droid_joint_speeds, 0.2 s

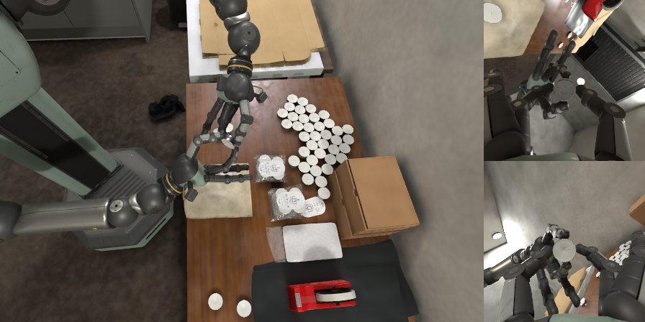R joints 20 -6 -45 77 -19 24 154, 525 286 975, 32 84 43, 71 9 -70, 35, tips 0 -27 145, 23 99 132, 0 25 147, -23 99 132. L joints 6 97 -26 114 -10 31 -71, 523 307 980, 48 -77 -43, 70 4 71, 34, tips 0 27 145, 23 -93 136, 0 -24 147, -23 -93 136. Torso joints 675. Camera 713 79 1519, -22 33 -92, 78 63 4

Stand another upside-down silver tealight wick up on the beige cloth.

[0.00, 0.00, 0.00, 0.00, 0.00, 0.01, 0.00, 0.84, 0.000, 0.000, 0.000, 0.000, -0.014, 0.011, 0.000, 0.000, 0.000, 0.000, -0.014, 0.011, 0.00, 0.00, -0.01, 0.01, 0.01, -0.01, 0.00, 0.85, 0.000, 0.006, 0.002, 0.000, 0.000, 0.000, 0.000, -0.010, 0.001, 0.000, 0.000, 0.000, 0.000]
